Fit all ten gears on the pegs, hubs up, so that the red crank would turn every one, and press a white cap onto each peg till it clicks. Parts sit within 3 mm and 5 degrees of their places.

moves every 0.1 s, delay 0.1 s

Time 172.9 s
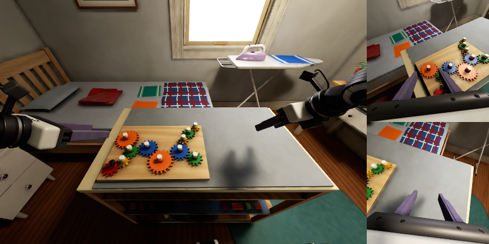C543 R583586335491588548598500518069e636535244 L428578325527572564592500462070e362534224

L500492499
L500498500
hold
hold
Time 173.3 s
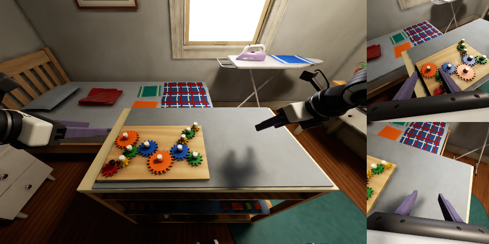C543 R583586335492588548598500518069e636535244 L427575324527572564592500461070e362534223

hold
hold
hold
hold
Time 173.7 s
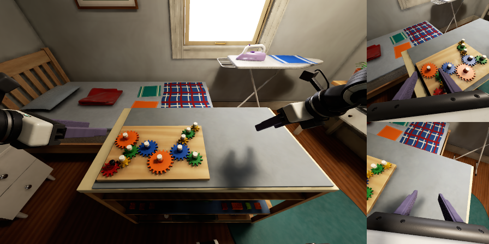C543 R583586335492588548598500518069e636535244 L427575324527572564592500461070e362534223

hold
hold
hold
hold
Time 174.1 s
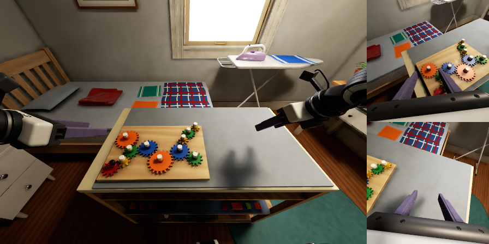C543 R583586335492588548598500518069e636535244 L427575324527572564592500461070e362534223

done
